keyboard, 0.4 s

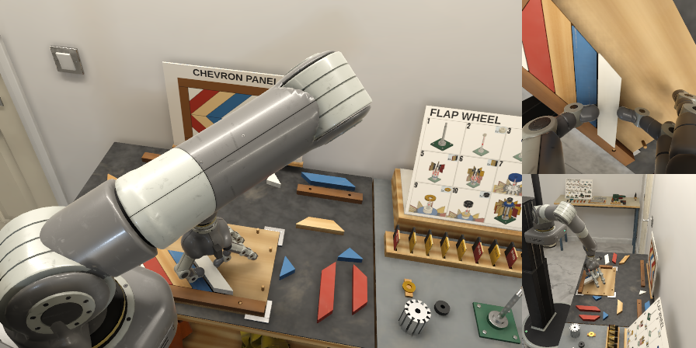R -104 902 610, 2 100 1, 82 -2 57, 27, tips 0 -27 158, 30 110 168, 0 23 160, -30 111 168. Base. Camera 1794, 2 69 73, 100 -3 0

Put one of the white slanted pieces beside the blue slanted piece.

> a1 f10 s2 x15
